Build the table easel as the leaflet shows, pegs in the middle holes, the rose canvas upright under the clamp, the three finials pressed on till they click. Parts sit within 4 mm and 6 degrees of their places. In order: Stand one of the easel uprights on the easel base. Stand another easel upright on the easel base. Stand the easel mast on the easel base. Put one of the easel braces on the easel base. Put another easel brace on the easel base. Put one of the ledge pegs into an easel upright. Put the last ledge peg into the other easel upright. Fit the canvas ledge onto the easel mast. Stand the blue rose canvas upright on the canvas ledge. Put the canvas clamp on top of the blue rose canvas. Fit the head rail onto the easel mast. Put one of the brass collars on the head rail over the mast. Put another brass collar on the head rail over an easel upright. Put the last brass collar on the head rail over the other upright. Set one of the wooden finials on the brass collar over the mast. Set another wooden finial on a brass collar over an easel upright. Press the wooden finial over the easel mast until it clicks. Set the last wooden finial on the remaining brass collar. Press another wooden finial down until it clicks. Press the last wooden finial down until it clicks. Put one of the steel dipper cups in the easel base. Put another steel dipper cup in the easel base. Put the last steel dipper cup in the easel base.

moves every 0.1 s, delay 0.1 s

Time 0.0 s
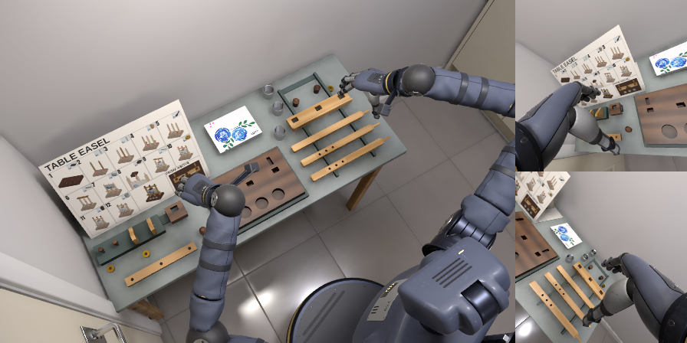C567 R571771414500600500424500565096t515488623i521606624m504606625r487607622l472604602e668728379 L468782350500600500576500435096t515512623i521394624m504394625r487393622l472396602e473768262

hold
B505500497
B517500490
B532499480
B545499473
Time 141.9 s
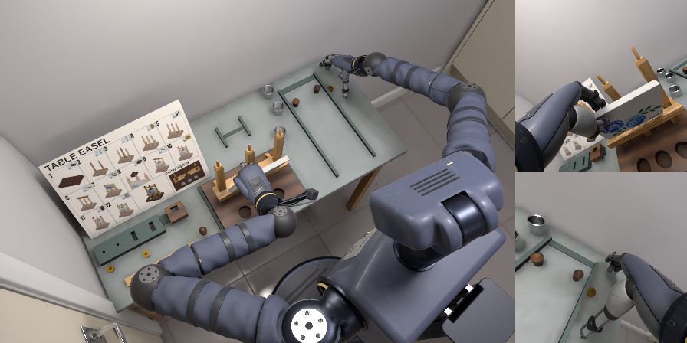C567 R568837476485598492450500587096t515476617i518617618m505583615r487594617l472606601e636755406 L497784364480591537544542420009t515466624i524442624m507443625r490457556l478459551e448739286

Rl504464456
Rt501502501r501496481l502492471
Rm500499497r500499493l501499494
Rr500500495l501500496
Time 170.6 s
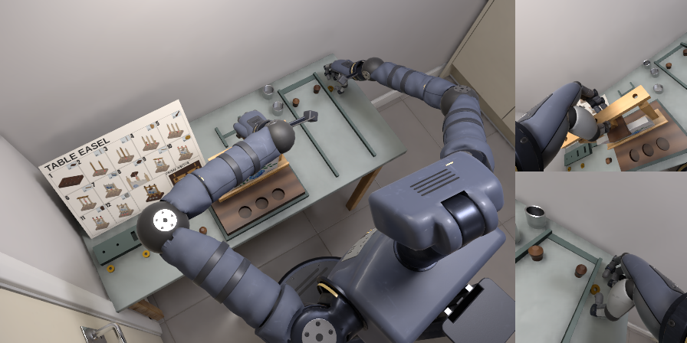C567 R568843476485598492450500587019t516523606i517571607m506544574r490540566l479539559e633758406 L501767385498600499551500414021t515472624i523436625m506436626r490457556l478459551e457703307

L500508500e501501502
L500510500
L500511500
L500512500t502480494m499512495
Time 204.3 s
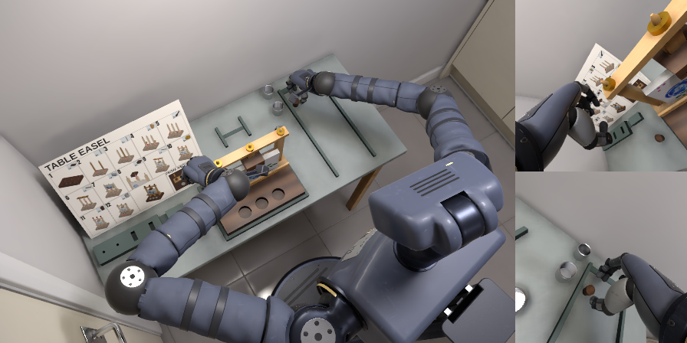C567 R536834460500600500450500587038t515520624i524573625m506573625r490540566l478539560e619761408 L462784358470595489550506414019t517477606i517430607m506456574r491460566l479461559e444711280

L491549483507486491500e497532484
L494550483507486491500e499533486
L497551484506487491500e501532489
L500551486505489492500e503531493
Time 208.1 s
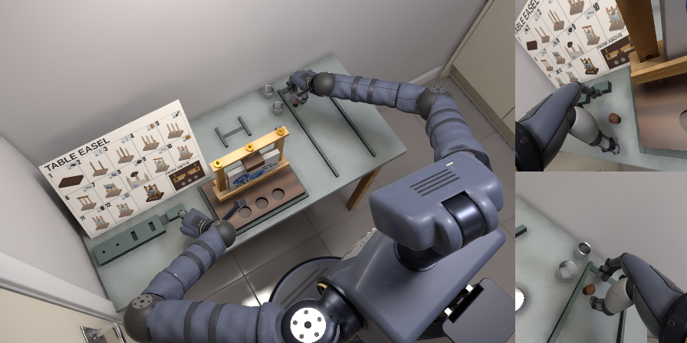C567 R536836460500600500451500587038t515520624i524573625m506573625r490540566l478539560e619761407 L460834344500600500580500441096t515509624i523398626m506395625r491460566l479461559e445742271

R500517501 Lt500487500i500509499m500512500
R500515501 Lt500487500i501509499m500512500
R500512500e495502499 Lt500486500i500511500m500512500
R500507500 Lt500487500i500512500m500512500
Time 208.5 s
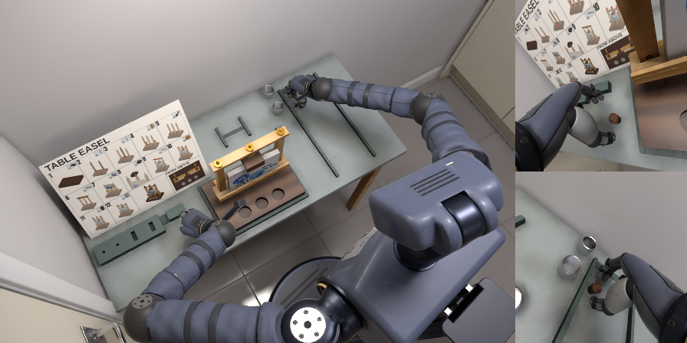C567 R536843461500600500451500587038t515520624i524573625m506573625r490540566l478539560e616765406 L460834344500600500580500441063t515490624i524412625m506412625r491460566l479461559e445742271

Lt500496500i500512500m500512500
Lt500498500i500505500m500505500
Rt500504500i500496500m500496500 Lt500498500i500505500m500505500
hold
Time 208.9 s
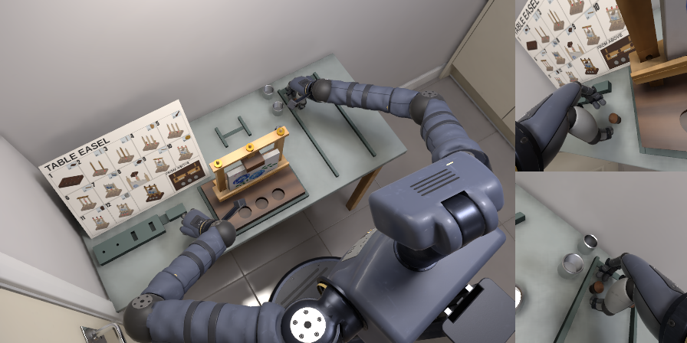C567 R536844461500600500451500587038t515520624i524573625m506573625r490540566l478539560e615765406 L460834344500600500580500441043t515482624i524424625m506424625r491460566l479461559e445742271

Rt500504500i500496500m500495500
Rt500504500i500496500m500495500 Lt500494499i500504499m500504499r499500497l500500498
Ri500496500m500495500 Lt500499500i500501500m500501500r499500500l500501500
Rt500503500i500496500m500495500 Li500499500r500500501l500500501
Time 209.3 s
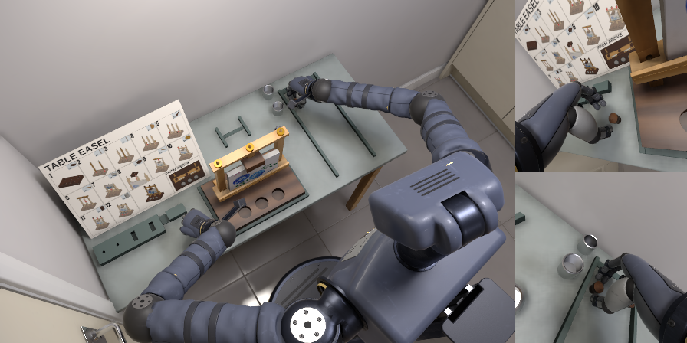C567 R536844461500600500451500587026t515526624i524567625m506567625r490540566l478539560e615765406 L460834344500600500580500441035t515478624i523429625m506428625r490460564l479461558e445742271

Rt500504500i500496500m500495500
Ri500496500m500495500 Lm500499500
Rt500504500i500495500m500495500 Lt500501500
Rt500501500i500499500m500499500
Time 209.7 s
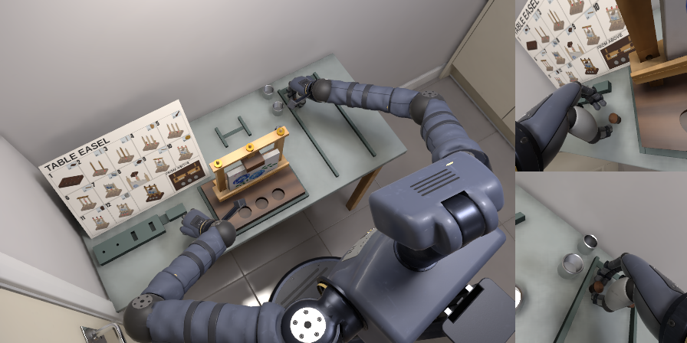C567 R536844461500600500451500587019t515528624i524563625m506562626r490540566l478539560e615765406 L460834344500600500580500441037t515479624i524427625m506427625r490460566l479461560e445742271

Rt500505499i499499500m500498499r500500499l501500499
Rt501510497i499497499m500497498r500500497l501500497
Rt501513496i499495498m500495497
Rt501511497r500500497l501500497
Rt501511497i499493498m500493498r500500497l501500497
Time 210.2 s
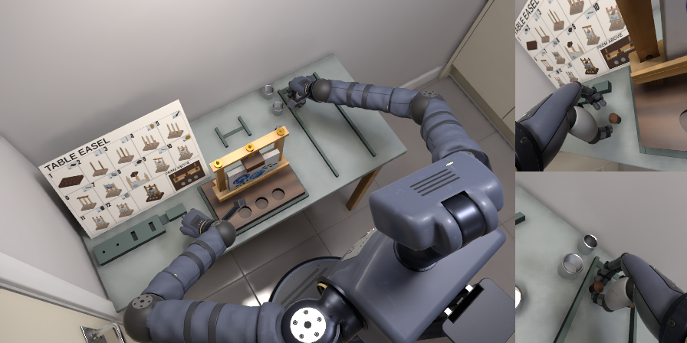C567 R536844461500600500451500587017t515530624i524563626m506561625r490540564l479539557e615764406 L460834344500600500580500441038t515480624i524427625m506427625r490460566l479461560e445742271

Rr500500497
Rr500500497l500500498
R500498500t500511497i499494498r500500497l500500498
R499490498
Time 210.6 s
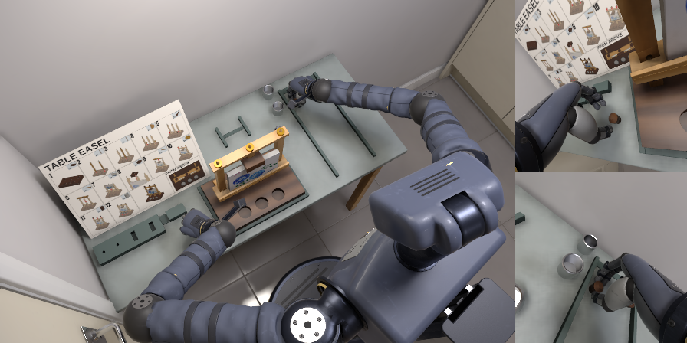C567 R536844461500600500451500587017t515530624i524562625m507561626r491540560l479539554e615765406 L460834344500600500580500441038t515480624i524427625m506427625r490460566l479461560e445742271

R497480496500499501500r500501498l500501498
R493473488499496501500
R488468479498493501500
R484465472498492501500m499494497r499501498l500501499
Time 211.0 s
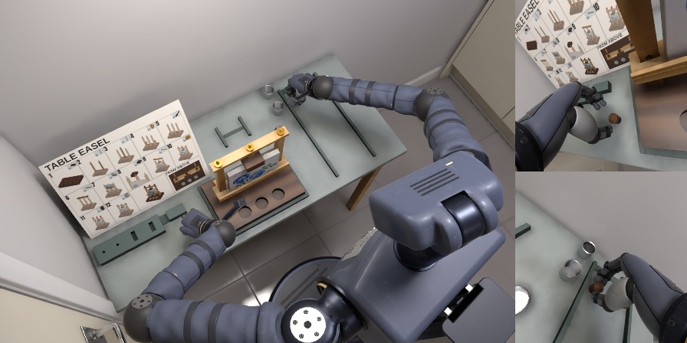C567 R534836458499600500449500586017t515530624i524562625m507561626r491541558l479540552e618762407 L460834344500600500580500441038t515480624i524427625m506427625r490460566l479461560e445742271

R482462469498491501500
R482461469498491501500
R482462469498491501500r500502499l500501500e499486507
R481462469498492500500
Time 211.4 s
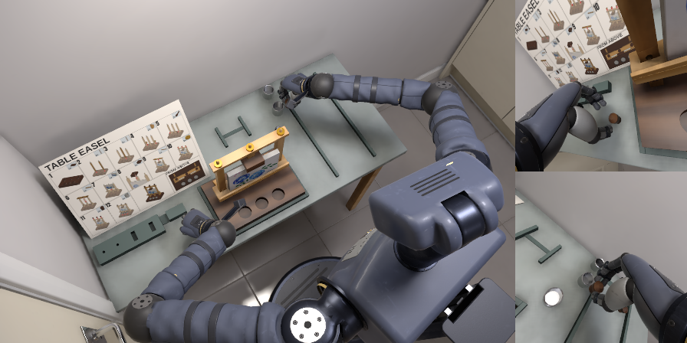C567 R527820445497600497438501578017t515530624i524562625m506560625r490542556l478541551e621757409 L460834344500600500580500441038t515480624i524427625m506427625r490460566l479461560e445742271

R481461469498492500500
R481462467499492501500
R482462468499492501500
R482462467499492500500
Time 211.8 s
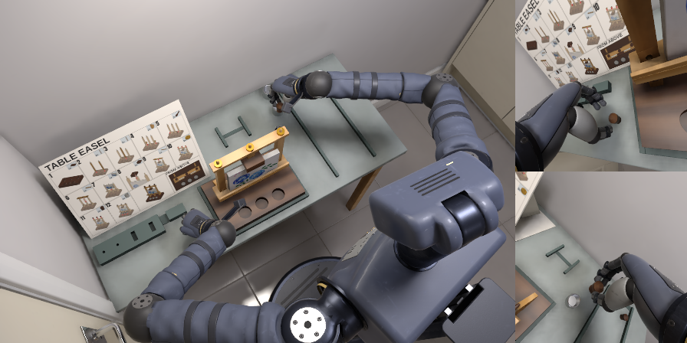C567 R518803431497600495429501570017t515530624i524562625m506560625r490543556l478542551e619752412 L460834344500600500580500441038t515480624i524427625m506427625r490460566l479461560e445741271

R482463467500493500500
R482463466500494500500e479489506
R483463466500494499500
R483464465500494499500
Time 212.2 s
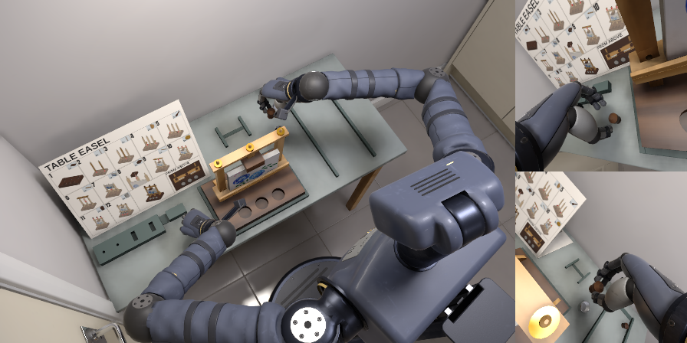C567 R511788418497600495422501563017t515530624i524562625m506560625r490543556l478542551e611749414 L460834344500600500580500441038t515480624i524427625m506427625r490460566l479461560e445742271

R482465464501494500500
R483466462501495500500
R484468461502496499500
R484472462502496499500
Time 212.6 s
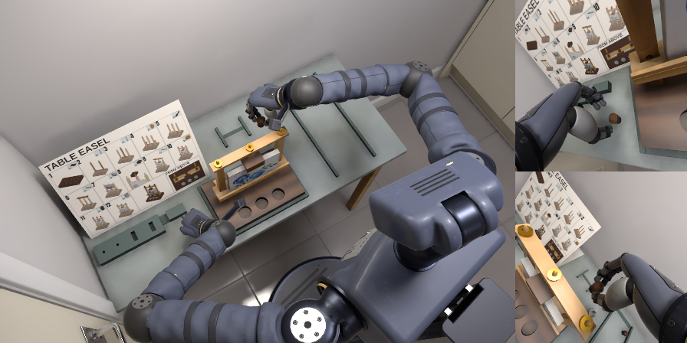C567 R503771400498600496417500555017t515530624i524562625m506560625r490543556l478542551e598744415 L460834344500600500580500441038t515480624i524427625m506427625r490460566l479461560e445742271

R486477464502497499500
R490486471e473489495
R493495480501499500500
R497500490
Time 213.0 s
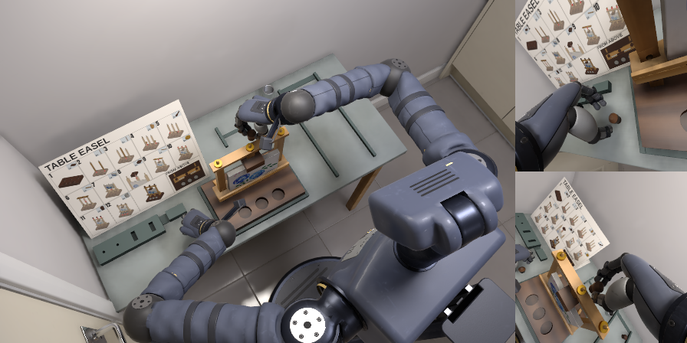C567 R497761385499600499414500552017t515530624i524562625m506560625r490543556l478542551e584739413 L460834344500600500580500441038t515480624i524427625m506427625r490460566l479461560e445742271

hold
hold
R500500500
L500501500
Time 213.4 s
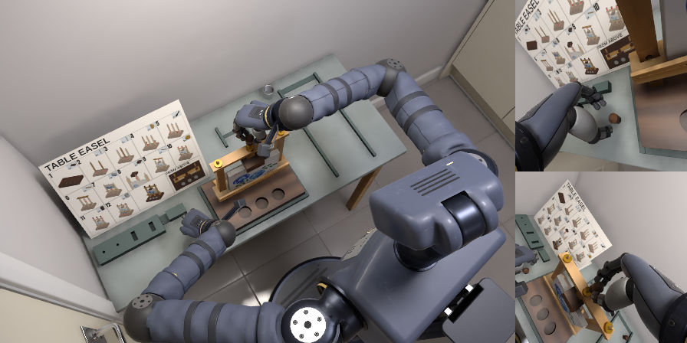C567 R496761382499600500414500551017t515530624i524562625m506560625r490543556l478542551e582739413 L460834344500600500580500441038t515480624i524427625m506427625r490460566l479461560e445742271

L500506500
L501512501500499500500
L501516501
L501517500
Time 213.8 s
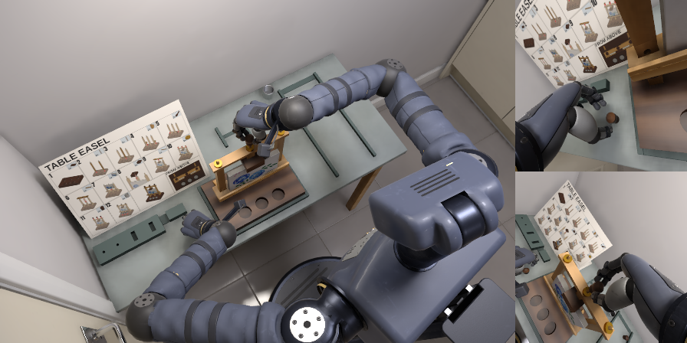C567 R496761382499600499414500551017t515530624i524562625m506560625r490543556l478542551e582739413 L460837345500600500581500441038t515480624i524427625m506427625r490460566l479461560e446743272

L501515501501500500500
L501513500
L500507500e501502504
hold
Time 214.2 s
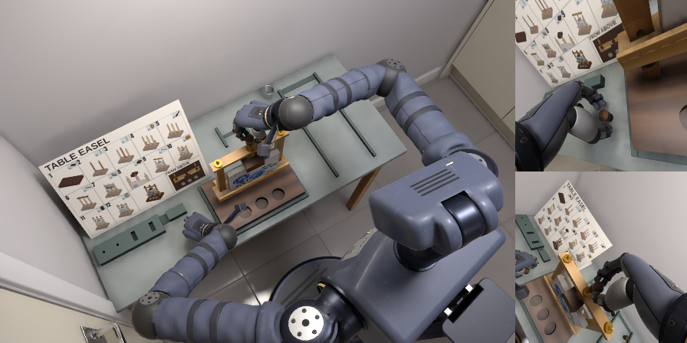C567 R496761382499600499414500551017t515530624i524562625m506560625r490543556l478542551e582739413 L460844345500600500581500441038t515480624i524427625m506427625r490460566l479461560e448748273

hold
Lt500496500i500504500m500504500
Lt500495500
Lt500495500i500504500m500504500
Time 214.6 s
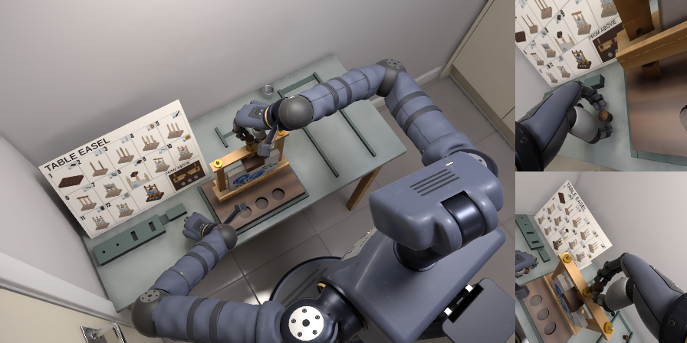C567 R496761382499600499414500551017t515530624i524562625m506560625r490543556l478542551e582739413 L460844345500600501581500441034t515478624i524429625m506429625r490460566l479461560e447747274

Lt500496500i500504500m500504500
Lt500496500i500504500m500504500
Lt500496500i500504500m500504500
Lt500496500i500504500m500504500
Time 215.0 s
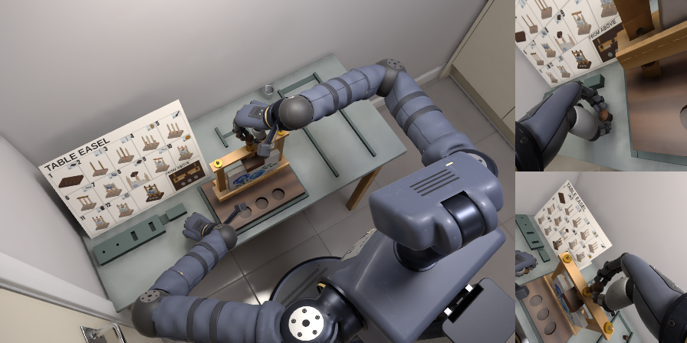C567 R496761382499600499414500551017t515530624i524562625m506560625r490543556l478542551e582739413 L460844345500600501581500441024t515473624i524434625m506434625r490460566l479461560e447747274

Lt500496500i500504500m500504500
Lt500499500i500505500m500505500
Li500501500m500501500
Lt500494498i500502499m500502499r500500499l500500499
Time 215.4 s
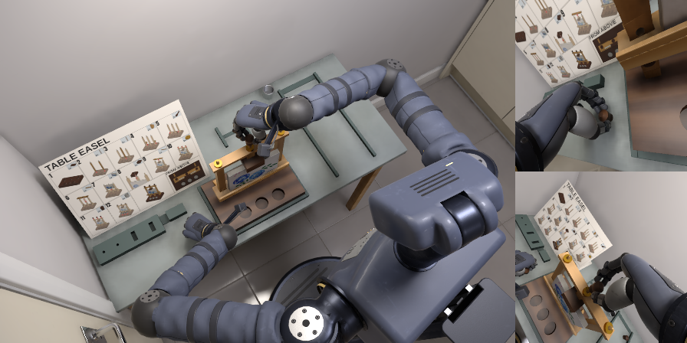C567 R496761382499600499414500551017t515530624i524562625m506560625r490543556l478542551e582739413 L460844345500600501581500441019t515472625i524437626m506437626r490460566l479461560e447747274

Lt501488497i499503499m500503498r500500497l500500497
Lt501487497i499504499m500504498l501500497
R500503499500500499500 Li499505498m500505498r500500497
R501506499 Li499506498m500506498r500500497l501499498
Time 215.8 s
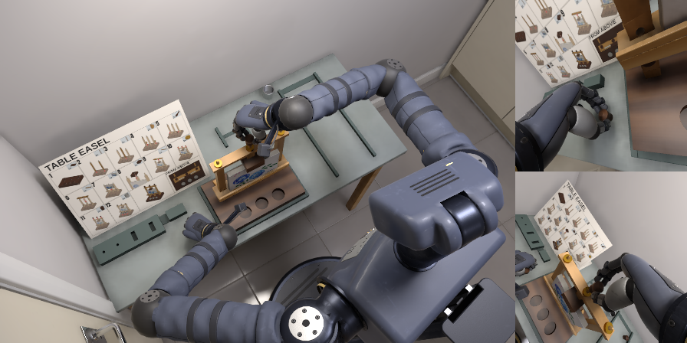C567 R496761382499600499414500551017t515530624i524562625m506560625r490543556l478542551e582739413 L460844345500600501581500441017t516469624i524437626m506437625r490460563l479461557e447747274

R501506500499499499500 Ll500500498
R501505500 Lr500500497l500500498
R500505500 Lr500500497l500500498
R500505500
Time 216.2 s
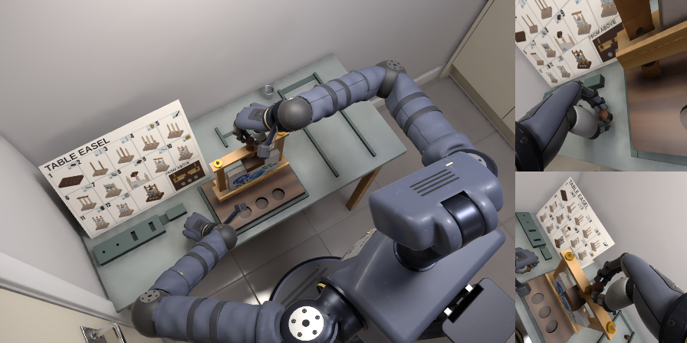C567 R496764382501600498414501550017t515530624i524562625m506560625r490543556l478542551e582740413 L460844345500600501581500441017t516469624i524437625m507437625r491460560l479460555e447747274

R500506500 Lr500499497l500499498
R500506500
R500504500
Lr499499499l500499499
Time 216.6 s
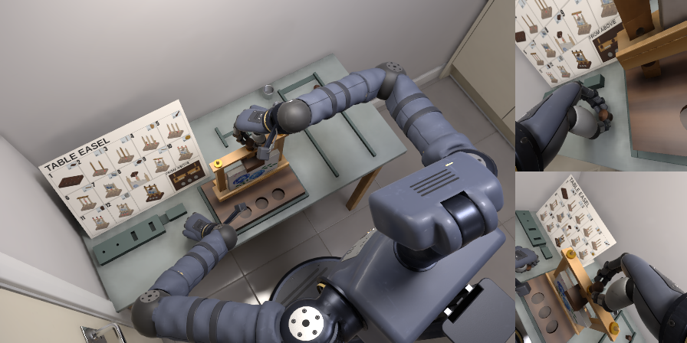C567 R496766382501600499414501550017t515530624i524562625m506560625r490543556l478542551e582742412 L460844345500600501581500441017t516469624i524437625m507437625r491459557l479459552e447747274

hold
hold
Rt500506499i500497499m500497499 Lr500499499
Rt500501500i500499500m500499500
Rt500499500i500502500m500502500
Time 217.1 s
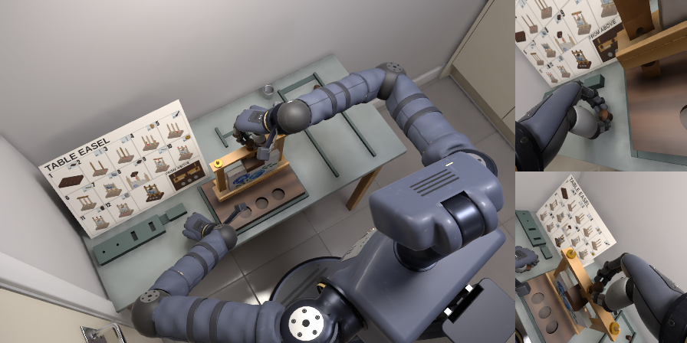C567 R496766382501600499414501550018t515529624i524562625m506561625r490543556l478542551e583742412 L460844345500600501581500441017t516469624i524437625m507437625r490458556l478458551e447747274

Rt500498500i500503500m500503500
Rt500497500i500504500m500504500
Rt500496500i500505500m500507500r500499502l500499501
Rt500498500r500496504l501498505
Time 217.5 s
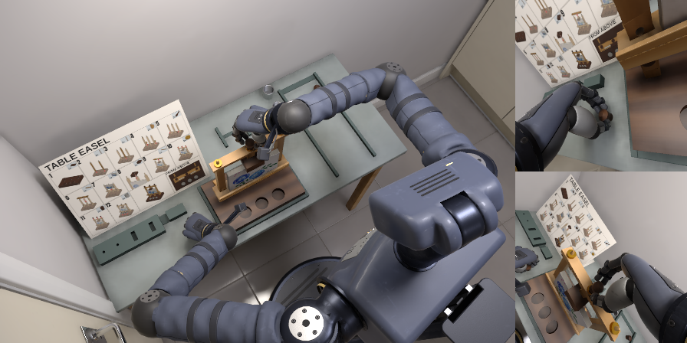C567 R496766382501600499414501550023t515527624i524565625m506564625r490543556l478542551e583742412 L460844345500600501581500441017t516469624i524437625m507437625r490457556l478458551e447747274

Rr500499505l500499503
Ri500501500r500499503l501498504
Rr500501504l501498503
R501497500
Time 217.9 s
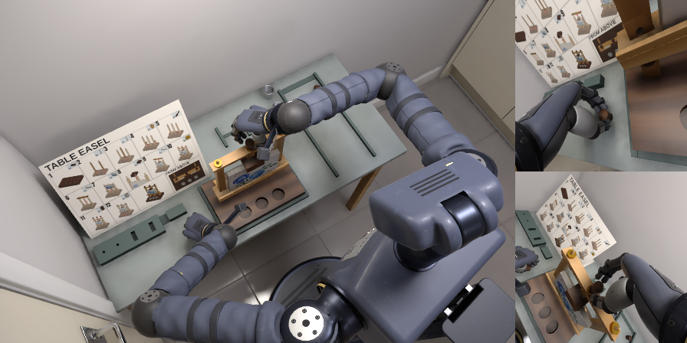C567 R496766382501600499414501550030t515524624i524569625m506569625r490541561l479539556e583742412 L460844345500600501581500441017t516469624i524437625m507437625r490457556l478458551e447747274

R501491499r500501503l500500502
R501487499501500500500r500500502
R502488498502500500500l500500501
R502492498r500499501l500500501
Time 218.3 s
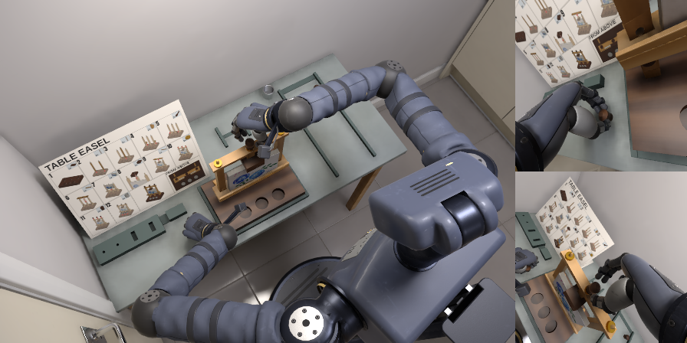C567 R497762382501600500414501550030t515524624i524569625m506569625r490541564l479539558e582740413 L460844345500600501581500441017t516469624i524437625m507437625r490457556l478458551e447747274

R501496499r500499501
hold
hold
Rt500505500i500496500m500495500r500500501
hold
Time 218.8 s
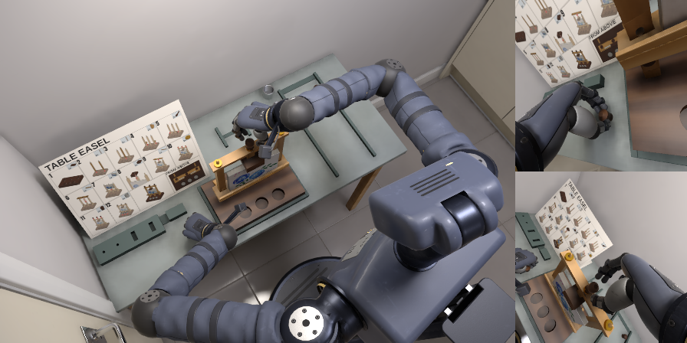C567 R497761382501600500414500550029t515525624i524569625m506569625r490540566l478539559e581739413 L460844345500600501581500441017t516469624i524437625m507437625r490457556l478458551e447747274

Rt500505500i500495500m500495500
Rt500504500i500495500m500495500
Rt500504500i500495500m500495500
Rt500504500i500495500m500495500
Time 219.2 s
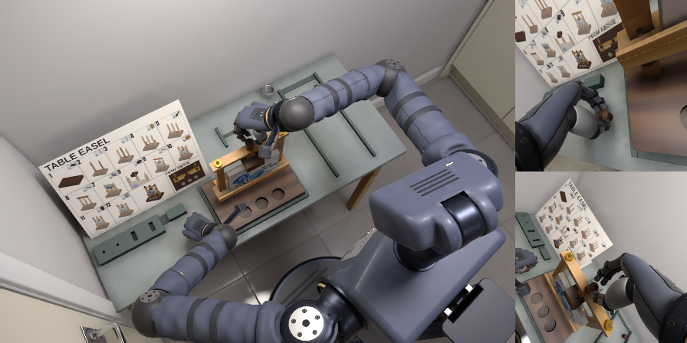C567 R497761382501600500414500550017t515531624i524562625m506562625r490540566l478539559e581739413 L460844345500600501581500441017t516469624i524437625m507437625r490457556l478458551e447747274

Rt500504500i500495500m500495500
Rt500504500i500495500m500495500
Rt500505500i500495500m500495500
Rt500505500i500495500m500495500
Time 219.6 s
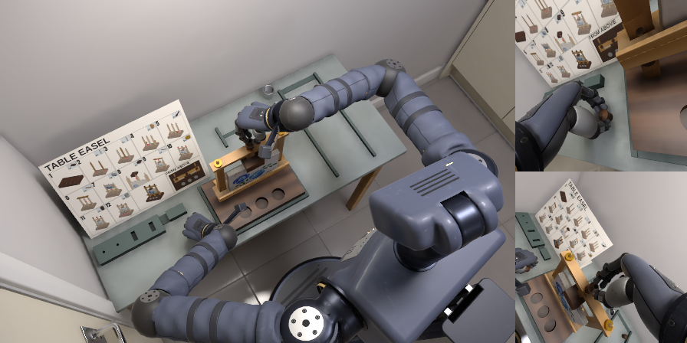C567 R497761382501600500414500550006t515536624i524556625m506556626r490540566l478539559e581739413 L460844345500600501581500441017t516469624i524437625m507437625r490457556l478458551e447747274

Rt500505500i500495500m500495500
Rt500505500
Rt500505499i499497499m500497499r500500499
Rt502517493i497491496m500492495r500500498l500501499
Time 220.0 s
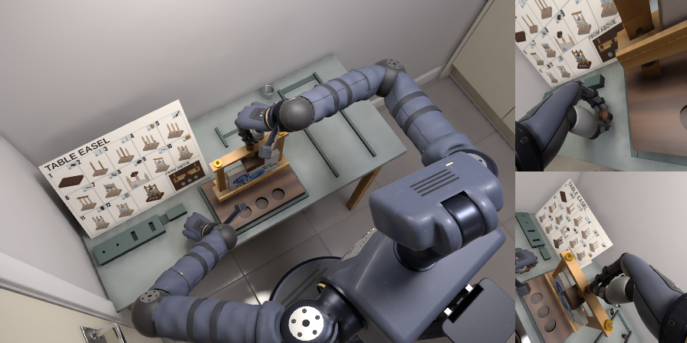C567 R497761382501600500414500550000t515541625i524551626m506551626r490540566l478539559e581739413 L460844345500600501581500441017t516469624i524437625m507437625r490457556l478458551e447747274

Rt503528486i496486494m499486492r500500497l501500497
Rt503522490i497489495m499489494r500500497l501501497
Rt501512495i498493497m499494497r500500497
R501501499500500501500t500502499i499498499m499499500r500500497l501501498
R501504499t500500499i500499500m498500500r500500497l500500498
